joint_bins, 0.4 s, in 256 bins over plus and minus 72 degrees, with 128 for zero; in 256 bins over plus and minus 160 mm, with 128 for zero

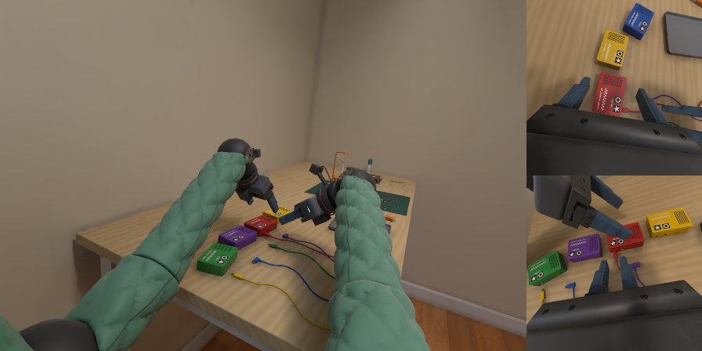R joints 50 -7 -19 53 59 -79 113, 992 166 77, 4 80 -60, 100 -5 0, 21. L joints 38 -10 16 82 -7 -77 -17, 1024 269 83, 66 -3 -75, -5 -100 1, 82. Torso joints 729. Camera 346 -148 360, 83 51 -23, 54 -83 9

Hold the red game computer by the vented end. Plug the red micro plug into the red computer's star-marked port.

127 131 129 134 129 124 130 48 129 127 129 130 127 125 127 191 129
